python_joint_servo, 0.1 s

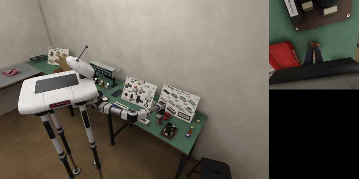R joints 55 90 -101 73 -87 80 -100, 822 -204 35, 0 -1 -100, -88 -47 1, 8. Torso joints 675. Base. Camera 99 -1138 1247, 34 75 -57, 91 -42 0
arm.servo_j([0.963, 1.575, -1.758, 1.279, -1.524, 1.400, -1.747])
arm.gripper.move(0.008)
torso.move(0.675)
base.move(0.000, 0.000, 0.000)

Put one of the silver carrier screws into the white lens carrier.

arm.servo_j([0.966, 1.593, -1.745, 1.285, -1.510, 1.418, -1.746])
arm.gripper.move(0.000)
